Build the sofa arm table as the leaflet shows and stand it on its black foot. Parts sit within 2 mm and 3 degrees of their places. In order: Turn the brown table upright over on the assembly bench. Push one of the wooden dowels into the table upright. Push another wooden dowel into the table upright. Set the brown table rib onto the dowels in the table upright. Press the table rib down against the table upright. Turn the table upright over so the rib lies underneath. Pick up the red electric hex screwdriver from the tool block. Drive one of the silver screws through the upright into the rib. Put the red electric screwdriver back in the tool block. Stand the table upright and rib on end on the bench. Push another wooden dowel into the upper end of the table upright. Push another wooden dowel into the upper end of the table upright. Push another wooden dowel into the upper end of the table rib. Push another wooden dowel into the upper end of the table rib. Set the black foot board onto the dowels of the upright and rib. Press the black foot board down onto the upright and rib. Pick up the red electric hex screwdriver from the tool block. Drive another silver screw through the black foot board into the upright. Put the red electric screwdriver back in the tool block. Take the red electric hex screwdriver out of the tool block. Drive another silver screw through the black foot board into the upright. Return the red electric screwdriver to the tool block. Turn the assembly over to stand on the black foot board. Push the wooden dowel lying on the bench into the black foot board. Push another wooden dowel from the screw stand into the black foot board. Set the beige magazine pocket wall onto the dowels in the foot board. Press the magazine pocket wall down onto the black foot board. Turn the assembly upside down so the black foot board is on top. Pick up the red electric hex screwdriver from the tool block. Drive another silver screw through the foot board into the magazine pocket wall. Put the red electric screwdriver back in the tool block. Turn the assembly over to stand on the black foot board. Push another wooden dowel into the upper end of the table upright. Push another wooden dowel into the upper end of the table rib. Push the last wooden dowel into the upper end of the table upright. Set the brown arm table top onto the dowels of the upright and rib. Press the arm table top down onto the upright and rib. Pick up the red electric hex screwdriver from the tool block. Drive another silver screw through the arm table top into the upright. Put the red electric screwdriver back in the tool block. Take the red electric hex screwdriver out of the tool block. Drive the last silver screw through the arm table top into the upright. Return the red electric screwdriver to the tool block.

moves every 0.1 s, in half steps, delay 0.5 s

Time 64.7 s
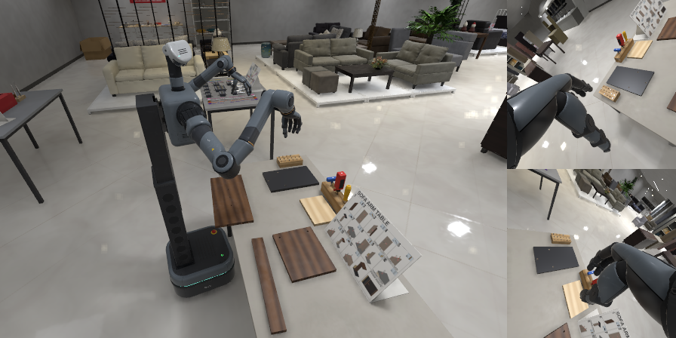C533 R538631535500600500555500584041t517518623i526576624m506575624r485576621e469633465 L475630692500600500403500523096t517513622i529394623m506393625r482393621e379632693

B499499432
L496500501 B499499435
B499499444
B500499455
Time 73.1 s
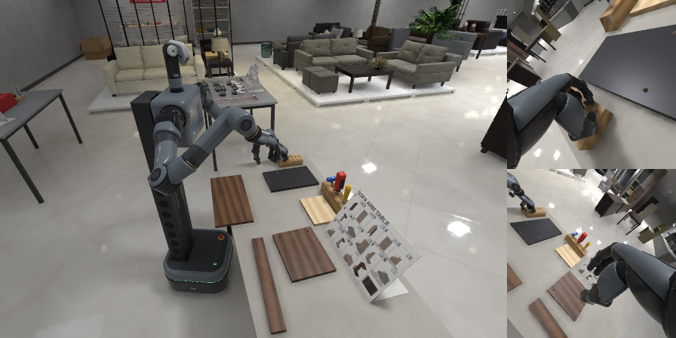C533 R510631475500600500586500552041t517518623i526576624m506575624r485576621e419633442 L548750665500600500403500523005t517469608i525439609m506456575r487460567e446664657

L499504502
L499506502
hold
hold
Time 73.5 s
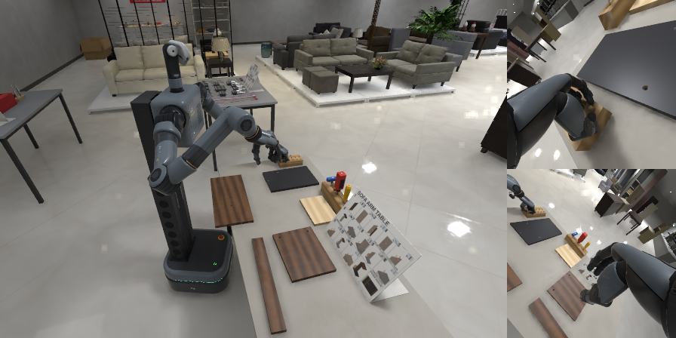C533 R509631475500600500586500552041t517518623i526576624m506575624r485576621e419633442 L548752665500600500403500523005t517469607i525439609m506456575r487460567e447664656

Li500499501
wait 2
L500502500t499500501
L502500501t500498501i500502501
Lt500496500i500505500
L502500501t500495500
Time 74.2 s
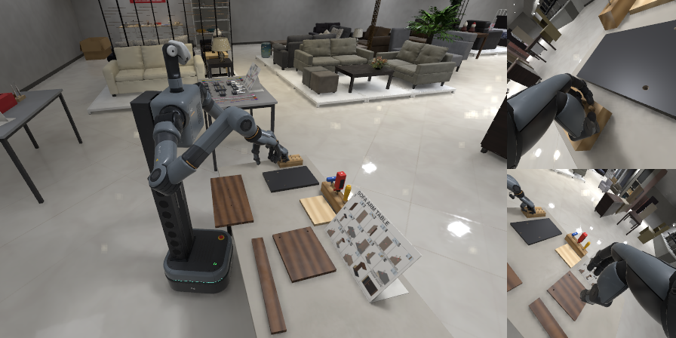C533 R509631474500600500586500552041t517518623i526576624m506575624r485576621e419633442 L548752665500600500403500523005t517469607i525439609m506456575r487460567e448664655

Li500505500
Lt500497500i500505500
Lt500497500i500505500
Lt500500499i500501499
Lt501498498i500502498m500500497r500500497
hold
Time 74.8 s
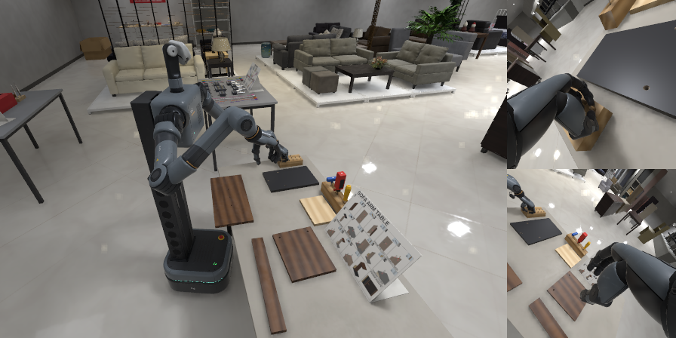C533 R509631475500600500586500552041t517518623i526576624m506575624r485576621e419633442 L548752665500600500403500523000t517465608i525443609m506456575r487460567e448664655

Lt501496498i500504498m500500497r500500497
Lt501497499i500503499m500500497r500500497
Lt500498500m500500497r500500497
Lm500500497r500499498
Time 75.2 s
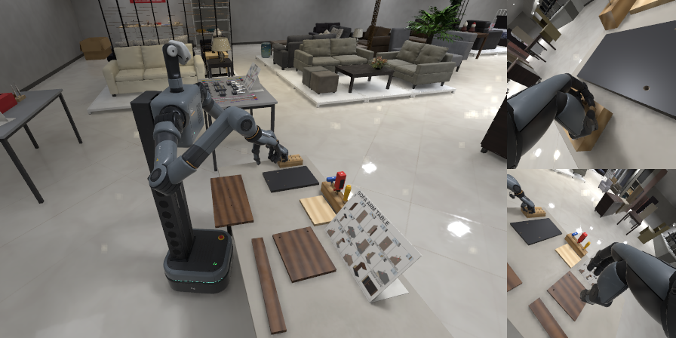C533 R509631475500600500586500552041t517518623i526576624m506575624r485576621e419633442 L548752665500600500403500523000t517465607i525445609m506456574r487460566e448664655

Li500502499
hold
hold
hold
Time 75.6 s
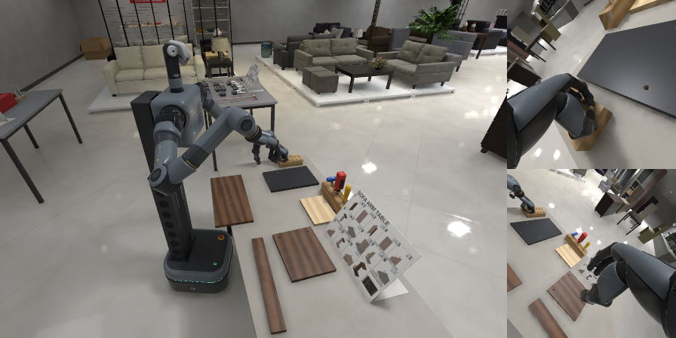C533 R509631475500600500586500552041t517518623i526576624m506575624r485576621e419633442 L549752665500600500403500523000t517464607i525446609m506456571r487460563e448664655

hold
hold
hold
hold
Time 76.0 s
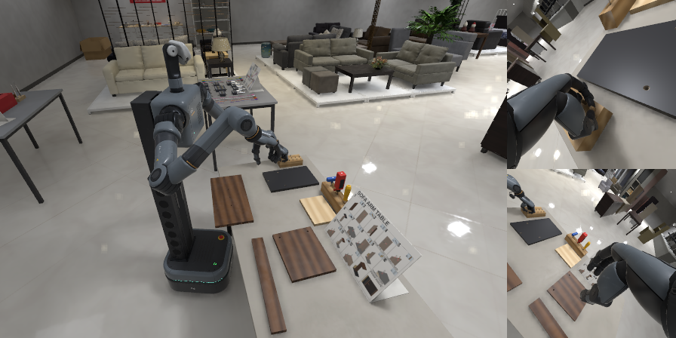C533 R509631475500600500586500552041t517518623i526576624m506575624r485576621e419633442 L549752665500600500403500523000t517465608i525446609m506456568r487459561e448664655

L500498500
L500494500
L500492500
L500492500
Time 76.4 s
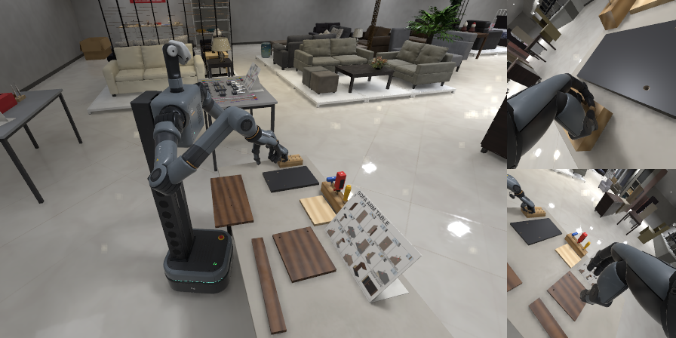C533 R509631475500600500586500552041t517518623i526576624m506575624r485576621e419633442 L549752665500600500403500523000t517464608i525446609m506456568r487459561e448664655

hold
hold
hold
L500494500
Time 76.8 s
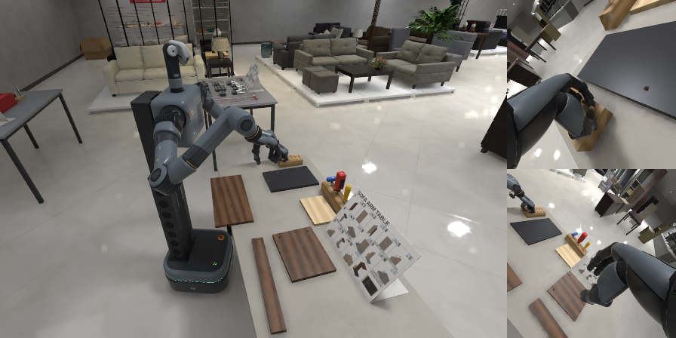C533 R510631475500600500586500552041t517518623i526576624m506575624r485576621e419633442 L549751665500600500403500523000t517465608i525446609m506456568r487459561e448664656

L500486500
L499482502
L499478502
L500468500
L494464495500502500500
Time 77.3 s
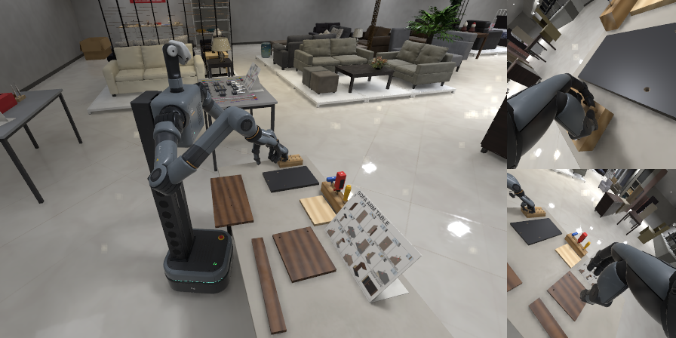C533 R510631475500600500586500552041t517518623i526576624m506575624r485576621e419633442 L549750665500600500403500523000t517465608i525446609m506456568r487459561e447664656

L463478472500514500500
L433496449500528500500
L418506437497536500500
L416506435497536500500t501497499
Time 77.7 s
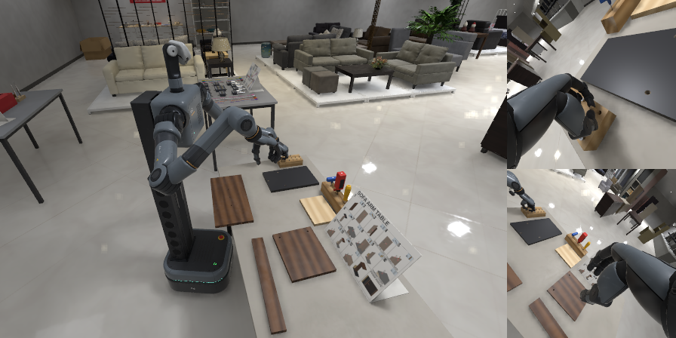C533 R509631475500600500586500552041t517518623i526576624m506575624r485576621e419633442 L549746665500600500403500523000t517465608i525446609m506456568r487459561e445664658

L414506434499536502500i500503499r500500499
L416506435499536502500t502496498m500500499
L416508435499536502500i500504498m500500498r500499498
L416508435499536502500r500499498
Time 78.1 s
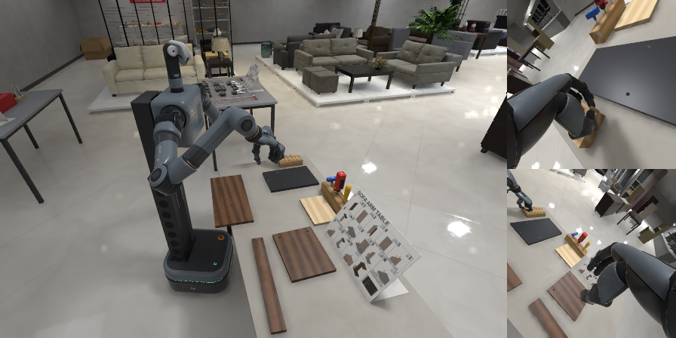C533 R510631475500600500586500552041t517518623i526576624m506575624r485576621e419633442 L539742657500600501407500537000t517464608i525446609m506456568r487459561e435665663

L414506434497536500500t501496498m500500498
L414504434497536500500
L418506437499536502500
L418506437499536502500
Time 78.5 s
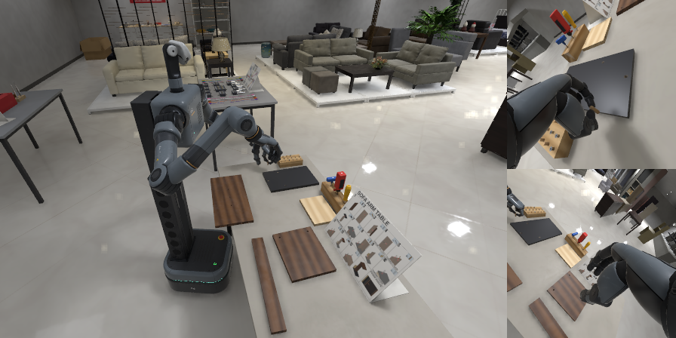C533 R510631475500600500586500552041t517518623i526576624m506575624r485576621e419633442 L519743642500600501422500563000t517464607i525446609m506456568r487459560e419664669

L418506436499536502500
L416506435499536502500t501496499i500503499
L418504437500536500500
L419504438500534500500
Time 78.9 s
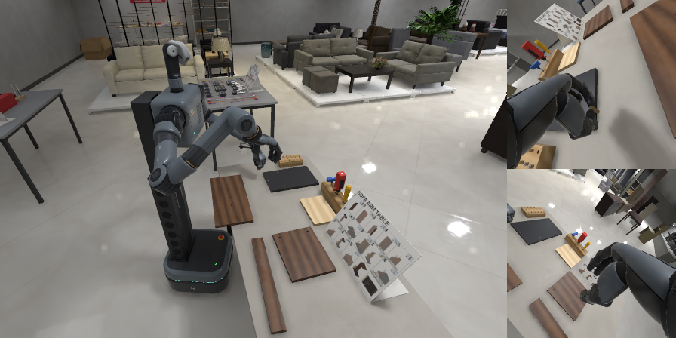C533 R509631475500600500586500552041t517518623i526576624m506575624r485576621e419633442 L500744627500600500442500582000t517464607i525446609m506456566r487458559e410661672

L419504435497534500500t501497499i500502499m500500501r500500501e484504494
L419504435497536500500m500500502r500501501
L418504436500536500500r500501502
L421506439500534500500m500500502
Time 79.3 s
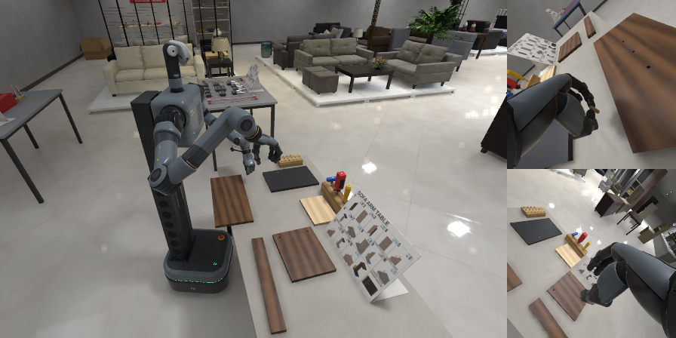C533 R509631475500600500586500552041t517518623i526576624m506575624r485576621e419633442 L484746615500600500463500593000t517464607i525446609m506456566r487458559e407659673

L437516450499526502500
L457526464499520502500
L477518481
hold
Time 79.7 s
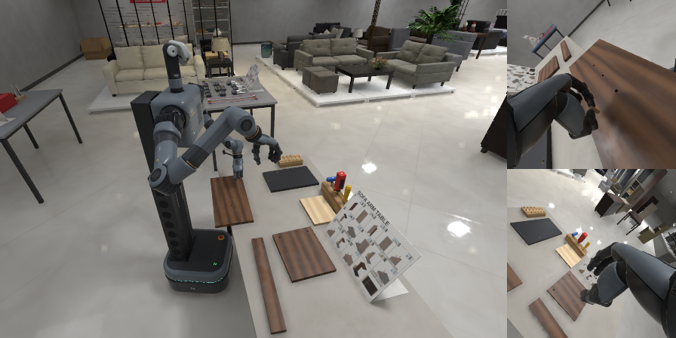C533 R509631475500600500586500552041t517518623i526576624m506575624r485576621e419633442 L466747600501600500489500599000t517464608i525446609m506456567r487458559e403660672

L500500500500500500500
L500500500
hold
L500502500
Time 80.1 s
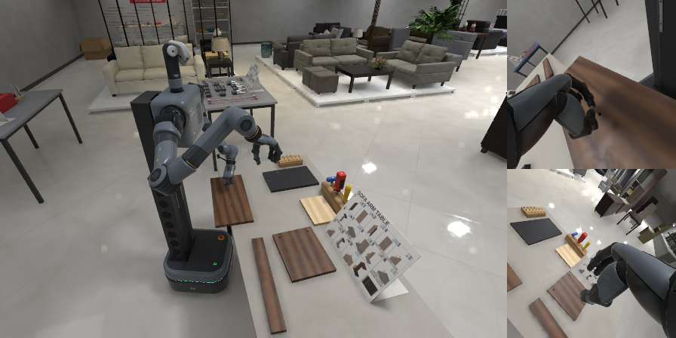C533 R509631474500600500586500552041t517518623i526576624m506575624r485576621e419633442 L454751590500600500508500600000t517464608i525446609m506456568r487459561e403662669

L504506498
L510510498
L511512496
L512512495
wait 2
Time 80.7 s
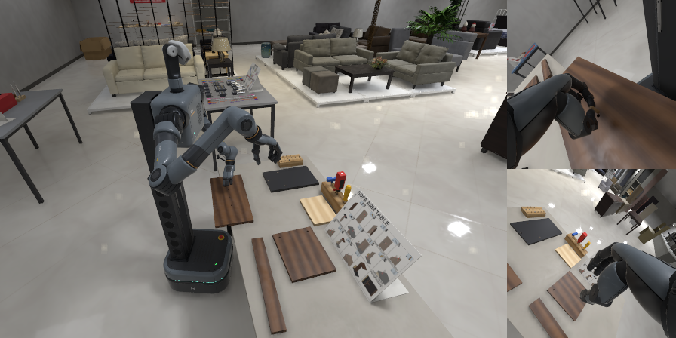C533 R509631475500600500586500552041t517518623i526576624m506575624r485576621e419633442 L454751590500600500508500600000t517464608i525446609m506456568r487459561e403663669

L500500500
hold
hold
L498504499
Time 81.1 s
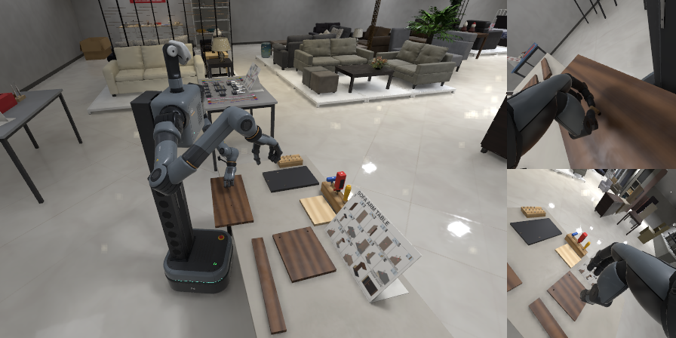C533 R509631475500600500586500552041t517518623i526576624m506575624r485576621e419633442 L456754589500600500508500600000t517464608i525446609m506456568r487459561e405664668

L500508497
L500510497
L500508500
L499508502
L499506502
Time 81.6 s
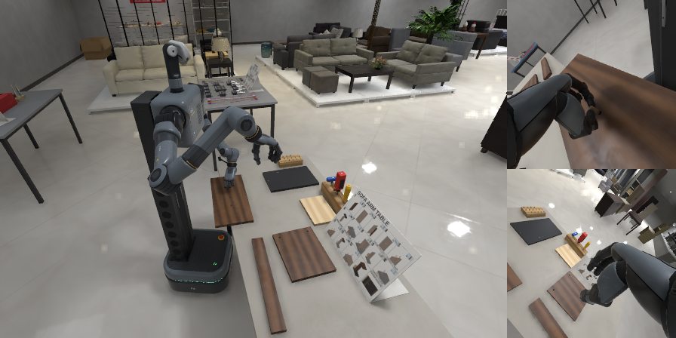C533 R509631475500600500586500552041t517518623i526576624m506575624r485576621e419633442 L456754589500600500508500600000t517464608i525446609m506456568r487459561e405665667

L500504500
hold
hold
L498500499t501498499
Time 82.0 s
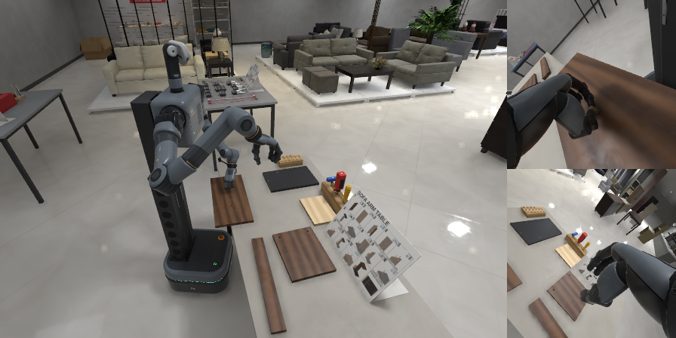C533 R509631475500600500586500552041t517518623i526576624m506575624r485576621e419633442 L456756589500600500508500600000t517464608i525446609m506456568r487459561e406665667

L497498500t500499500i500501500
Lt500501500i500499500
L500498500t500501500i500498500
L500490500t500502500i500498500
L500480500t500503500i500497500
L502480507496500499500t501506500i501493500m500500501r500500501
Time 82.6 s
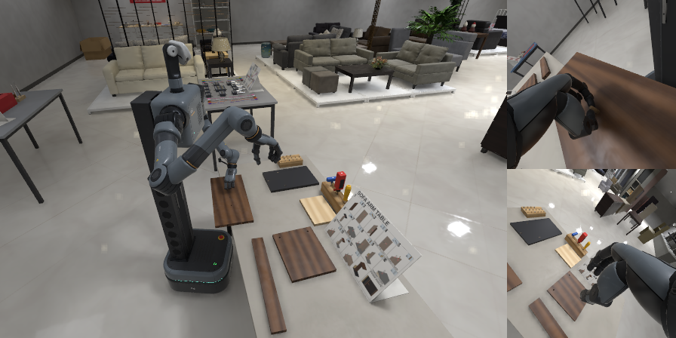C533 R510631475500600500586500552041t517518623i526576624m506575624r485576621e419633442 L456757589500600500508500600000t517464608i525446609m506456568r487459561e406665666

L504484514492500501500t501504500m500500504r500501503
L505494519487500503500m500500505r500501504e504484517
L506502521485500503500r500501504
L504508514m500500503r500500503
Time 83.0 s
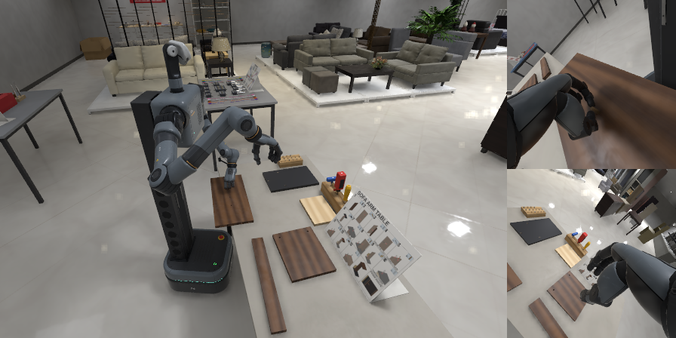C533 R509631475500600500586500552041t517518623i526576624m506575624r485576621e419633442 L456754589500600500508500600000t517467608i525443609m506456568r487459561e405665667

L505512504496500499500r500500502
L500516500
L500518500
L502520501
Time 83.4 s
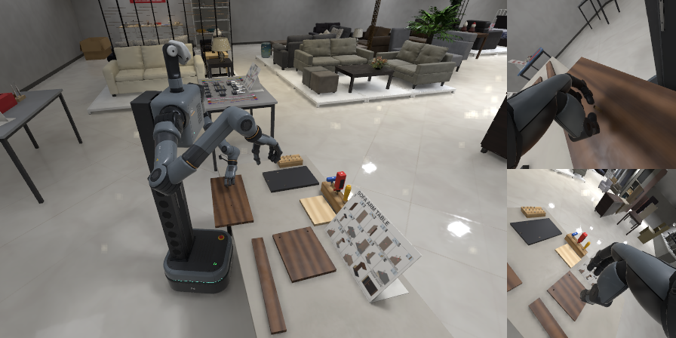C533 R509631475500600500586500552041t517518623i526576624m506575624r485576621e419633442 L457752592499600493508508599007t517470608i525437609m506456573r487460564e406662670

L500522503i500498502
L501526506i500497504
L501528506i500496505
Li500495506
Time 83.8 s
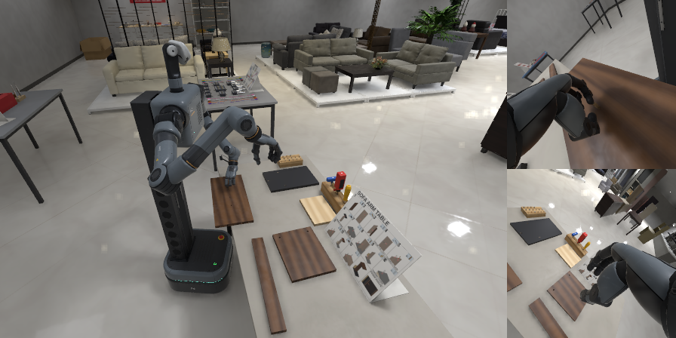C533 R509631474500600500586500552041t517518623i526576624m506575624r485576621e419633442 L457755593499599489508511599007t517471608i525439607m506456575r487460566e407662671

Li500494507
Li501493508
Li501492509
hold
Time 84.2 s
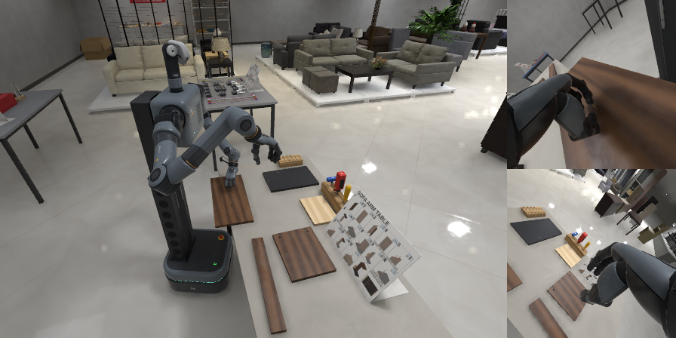C533 R509631474500600500586500552041t517518623i526576624m506575624r485576621e419633442 L457757592499599488508512599006t517471608i525440605m506456575r487460566e408662670

L502512507i501491510
L502502507i501490510
L501492506i501490509
L500482503i501490507
L500472497
L506464502503496500500t500499500i500503498
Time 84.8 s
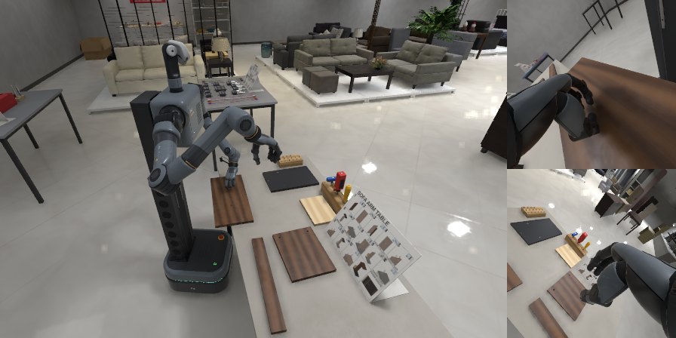C533 R509631475500600500586500552041t517518623i526576624m506575624r485576621e419633442 L457756592499599488508512599006t517470608i525440606m506456575r487460566e408663670

L535474527502484501500i500508494
L567488551502470501500i500508494
L582496563503464503500i500505496
L585496563503462503500
